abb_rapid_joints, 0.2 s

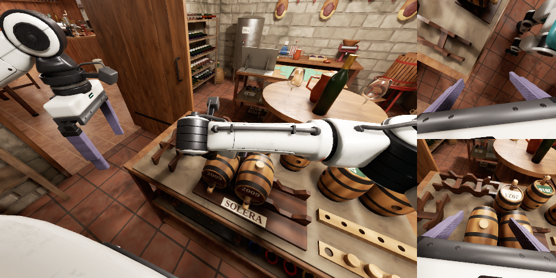R joints 93 -8 -95 93 50 -100 107, 497 92 209, 70 -10 -71, -14 -99 1, 128. L joints 74 84 -47 122 104 -114 -20, 320 390 271, 0 0 -100, -86 -50 0, 128. Torso joints 400. Base. Head 20 42. Camera 149 29 555, 70 25 -67, 34 -94 0
T_ROB_R: MoveAbsJ [92.9,-7.8,-94.5,93.3,50.2,-99.8,106.6], vmax, fine, tool0;
T_ROB_R: g_MoveTo 127.9;
T_ROB_L: MoveAbsJ [74.3,84.1,-47.2,121.5,103.6,-114.0,-20.2], vmax, fine, tool0;
T_ROB_L: g_MoveTo 128.0;
Set_torso [399.6];
Set_base [0.0,0.0,0.0];
Set_head [20.0,42.1];

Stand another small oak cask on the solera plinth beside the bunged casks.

T_ROB_R: MoveAbsJ [95.3,-0.7,-90.9,98.9,53.6,-100.8,104.8], vmax, fine, tool0;
T_ROB_L: MoveAbsJ [74.4,83.9,-47.2,121.5,103.5,-114.2,-20.0], vmax, fine, tool0;
Set_base [-0.2,0.0,0.0];
